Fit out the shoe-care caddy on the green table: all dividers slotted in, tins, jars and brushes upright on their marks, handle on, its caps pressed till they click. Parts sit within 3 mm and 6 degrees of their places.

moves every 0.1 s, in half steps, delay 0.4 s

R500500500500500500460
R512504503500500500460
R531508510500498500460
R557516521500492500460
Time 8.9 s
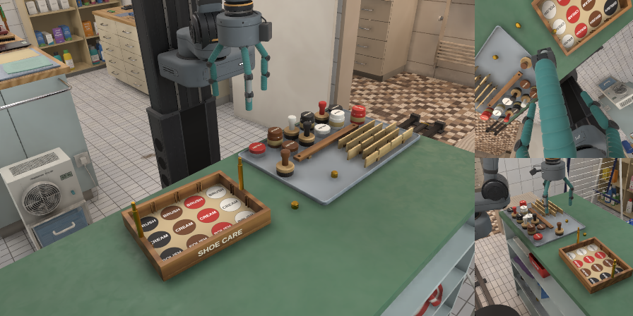C532 R499590468500600500425500434128e480491518

R580524528500486500460
R594526530500484500460
R598526532500484500460
R598528532500482500460
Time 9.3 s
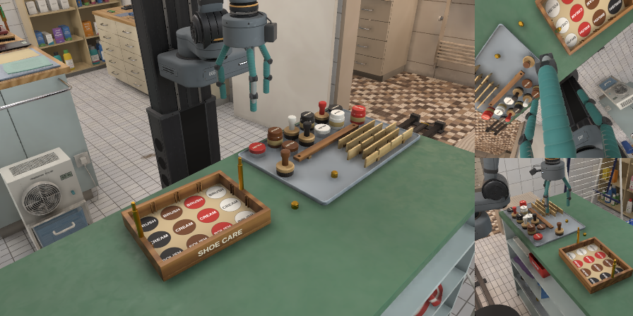C532 R503592469500600500426500433109e482491518

R598528532501482498460
R598526532499484497460
R598526532499484497463
R598528532501482498500
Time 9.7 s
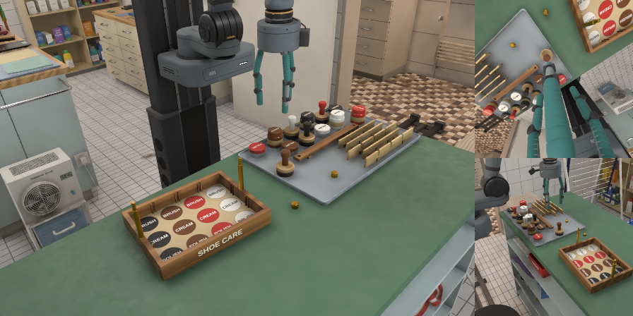C532 R524598476499600500434499425072e493492517

R598528532501482498500
R599528530499482497500
R598526532499482497500
R596528531499484497500
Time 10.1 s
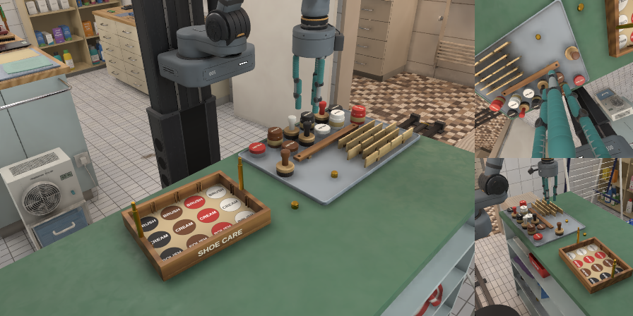C532 R545604484499600500445500417036e508495516

R594532530499484497500
R591542529501484498500
R587554527501484498500
R568564520499488497500
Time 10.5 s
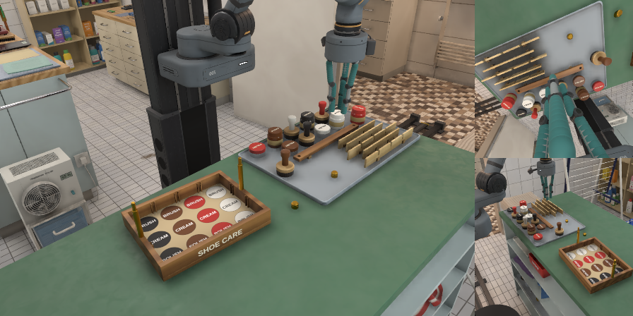C532 R567610491499600500457500410022e524501516

R543568512
R520556505
R505540498
R500522496
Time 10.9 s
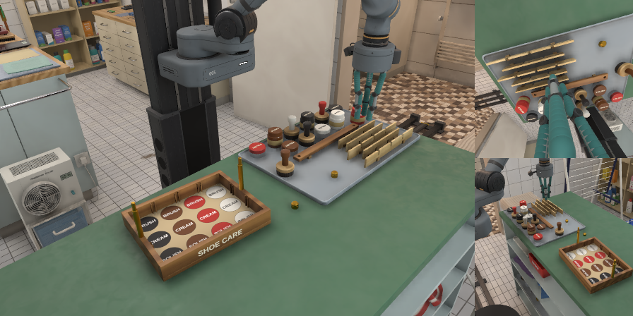C532 R586621498499600501467500405022e541512517

hold
hold
hold
hold
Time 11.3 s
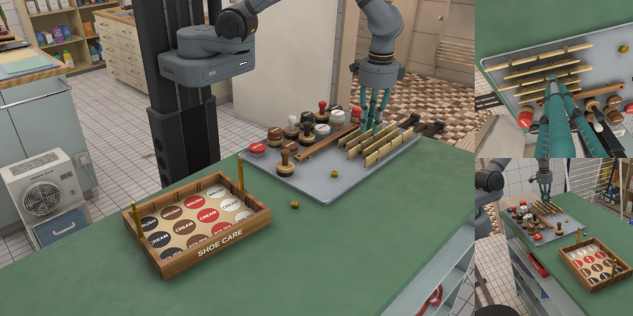C532 R590632499499600500469500405022e549520517

R500514500
R501526503
R502532501
R502530501
R500524500
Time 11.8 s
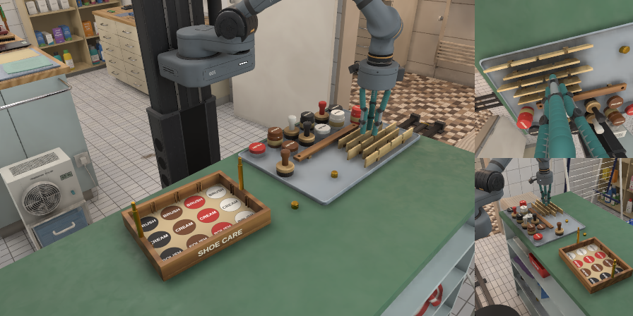C532 R590632499500600500468500405022e549521516

R500516500500500500487
R501508498
hold
R501500498
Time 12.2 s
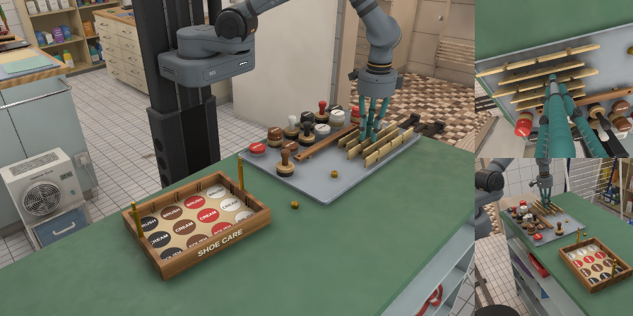C532 R591639499500600500468500405022e551525516

hold
R500500500
R500500500500500500497
R500496500
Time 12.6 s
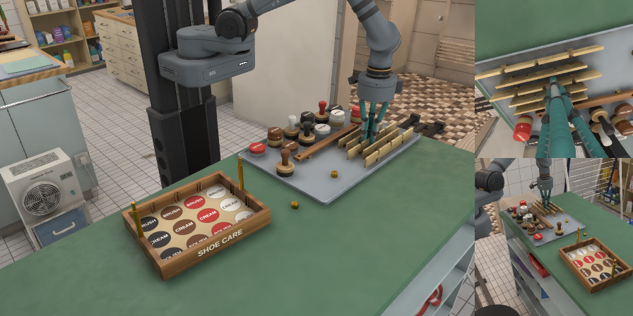C532 R591641499500600500468500405011e552526515

R500478500
R495458497
R478436485
R460424472
R439434457500502500500
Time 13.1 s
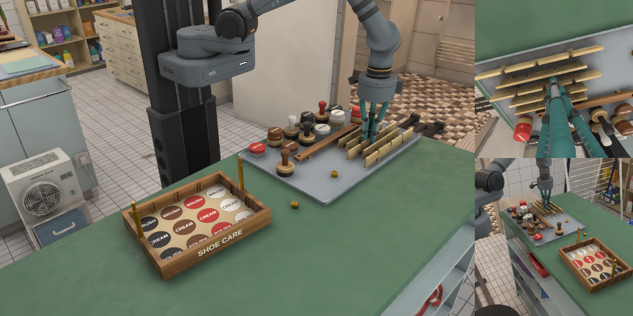C532 R591640499500600500468500405010e551524515

R425452448
R419466443502502501500
R416474439
R414480438501502503500
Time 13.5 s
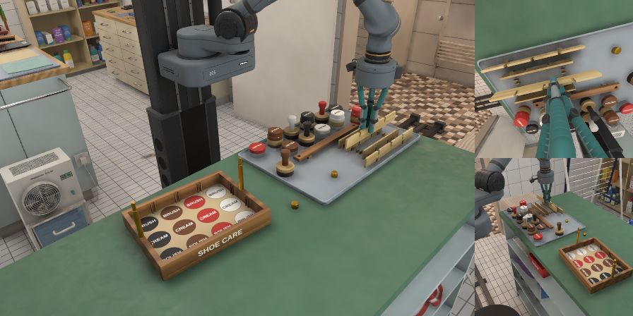C532 R586628496500600500469500405010e545517515

R414484438
R414486440499502502500
R414486438500504500500
R414484438
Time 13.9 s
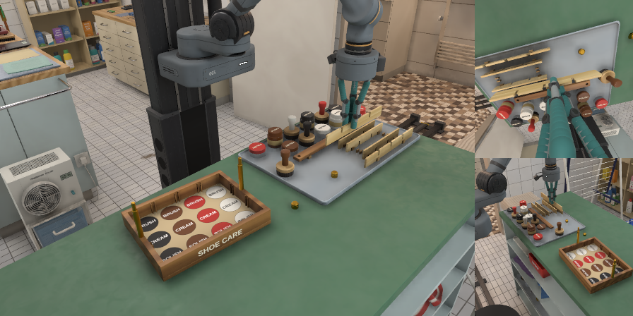C532 R569619483501600500467500406010e530508509

R414484440
R414486440499502502500
R414486438
R414486438
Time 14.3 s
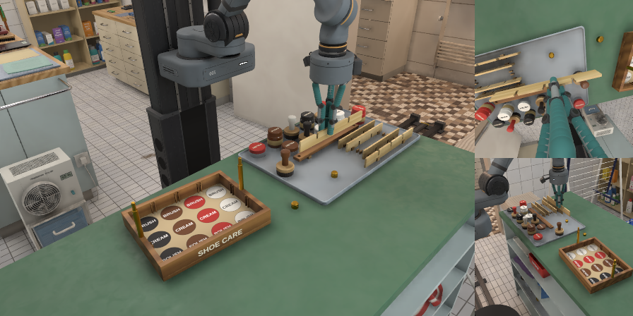C532 R550615469501600500465500406010e517504501

R414486438500502500500
R414484438500504500500
R414484438
R416486439499502502500
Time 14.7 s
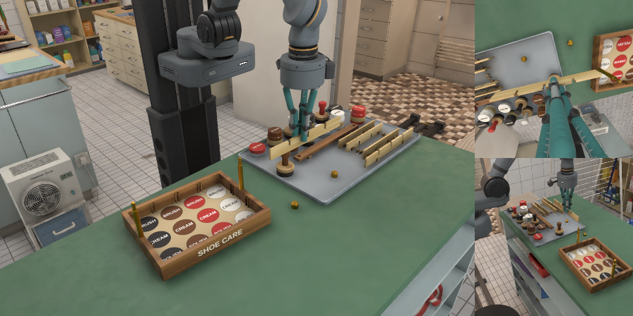C532 R531612456500600500464500407010e504503495

R414486438
R414486438500502500500
R414486440500502500500
R413490437
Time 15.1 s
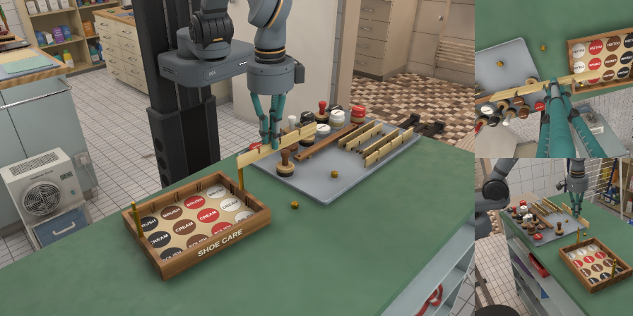C532 R512609442501600500463500407010e492503488

R413498437497502501500
R416510439
R420524441500502500500
R432552451500502500500
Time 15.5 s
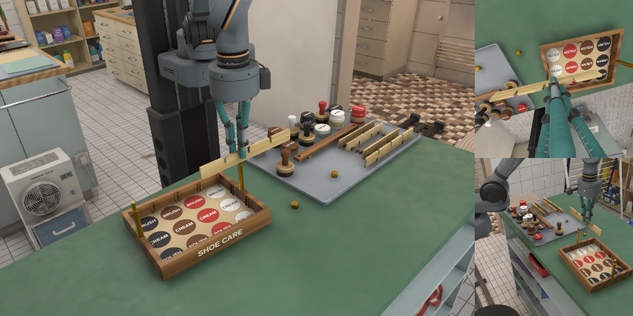C532 R493605429500600501461501408010e481506480

R450576465
R476582481
R496574494
R504556500
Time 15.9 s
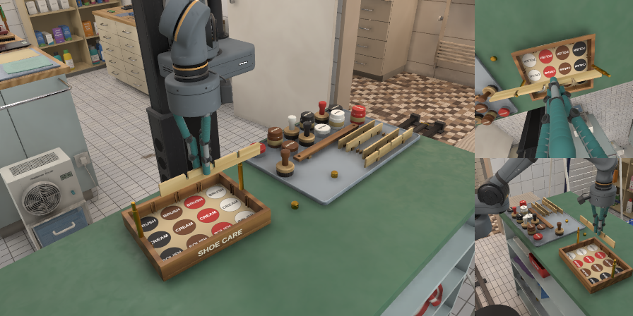C532 R475607415500600501460501408010e470514470

R504534502
R500516500
hold
R502500501
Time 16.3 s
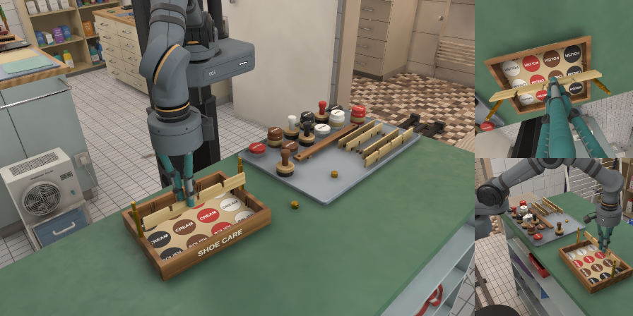C532 R468626410500600501460501408010e466525462

hold
hold
hold
hold
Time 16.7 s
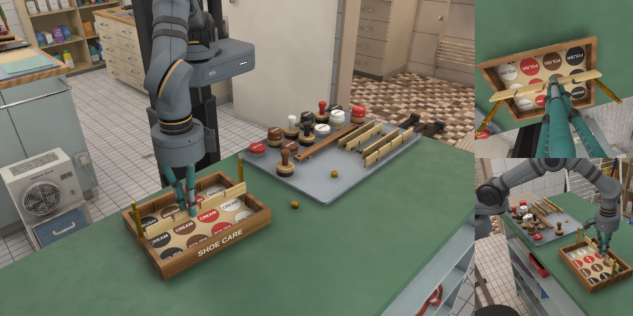C532 R468629410500600500460500408010e466526461

R502504501502502496500
R504508502502502492500
R502514501
R499518502502500496500
R498514499
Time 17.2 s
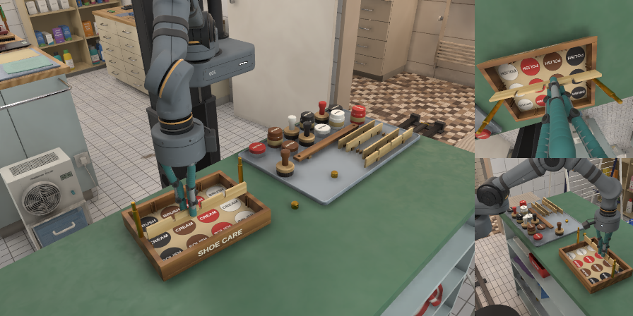C532 R468629410500600500460500408010e466526461

R497510496499500502500
R498512499497500505500
R500514500496500505500
R500508500496500503500
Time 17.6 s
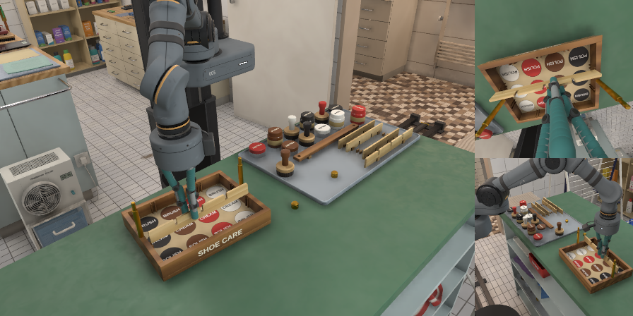C532 R468632411504600502459503409010e465528460

R500502500
R500500500
hold
R500502500
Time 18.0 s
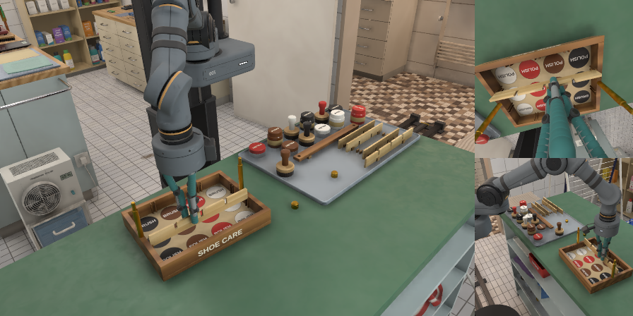C532 R468635410502600500459500409010e466528460

R500512500499500502500
R502524501
R502526501
R500520500
R499510502
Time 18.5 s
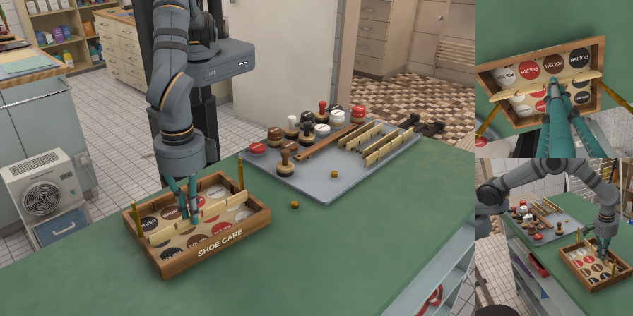C532 R468635410501600499459500409010e466529460

R499502502500500500511
hold
hold
R501500498
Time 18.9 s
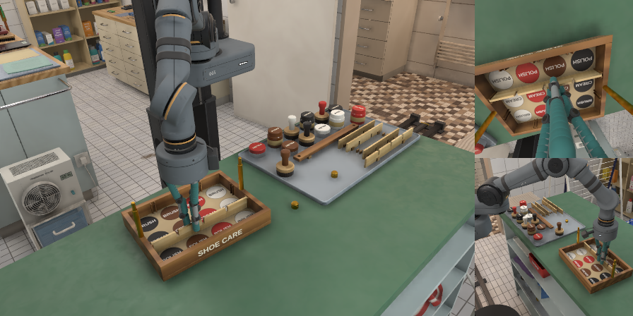C532 R468640410500600499459499409010e467531459

hold
hold
hold
R500478500
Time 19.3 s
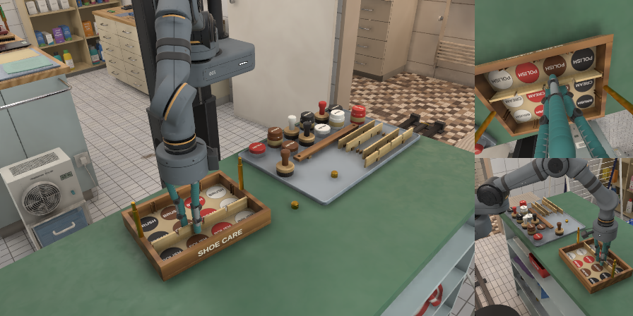C532 R468640411500600499459499409022e467531458

R500452500
R499422502
R503404504
R519400511
R540408522
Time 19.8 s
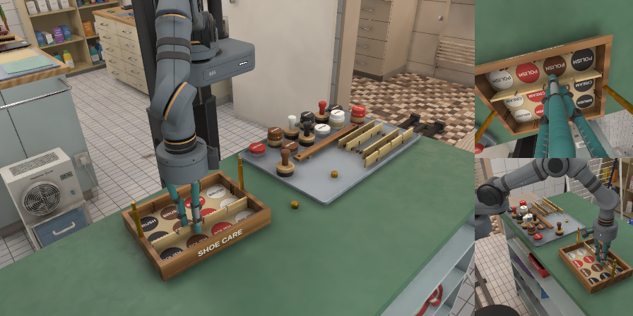C532 R469639410500600499459499409021e467530459

R567432537
R585456550502498501500
R595476555
R595490555502498501500
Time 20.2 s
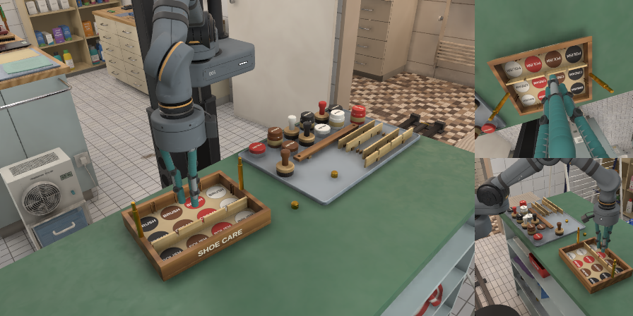C532 R470619412501600498459499409021e467519466

R595500555
R595504555502498501500
R595504555502496501500
R594506557
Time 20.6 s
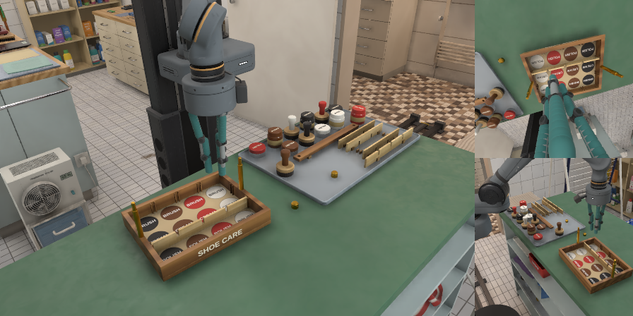C532 R487608421500600498460499408021e477510475

R594506557501498498500
R595506555501498498500
R595506555
R595506555500498500500
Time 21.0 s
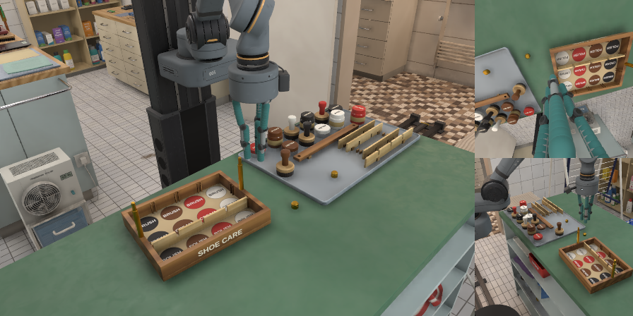C532 R508609434499600499462499408021e490506483

R595506555
R595506555503498499500
R595506555503496499500
R595508555
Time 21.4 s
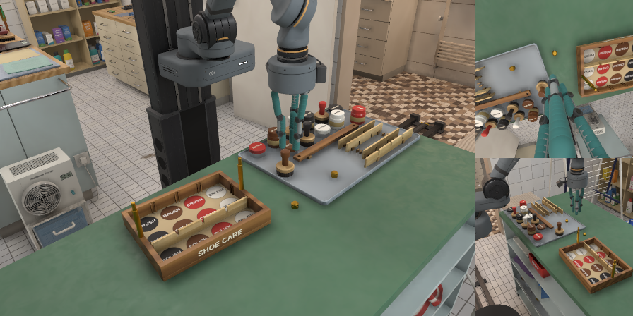C532 R529610446500600499463499407021e503505490

R595508555500498500500
R595506555
R595506555499498497500
R594508555499496497500
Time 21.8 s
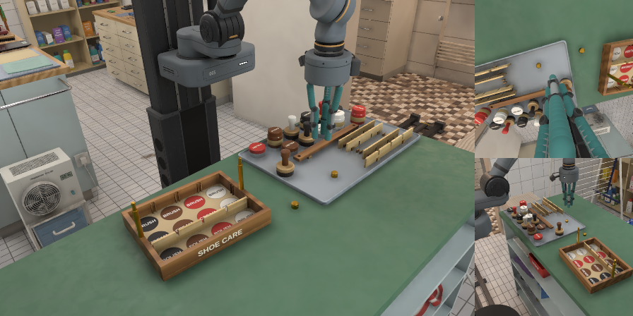C532 R550611459500600500465500406021e516507496

R594512555
R594518555500498500500
R591532551
R582548547501498498500
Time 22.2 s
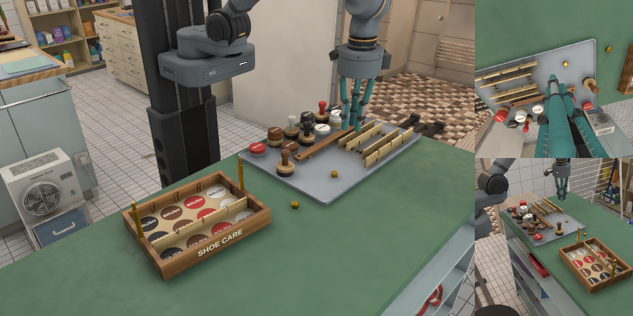C532 R571613471500600500466500406021e530511503

R558562533
R533568518
R515554505
R504536500
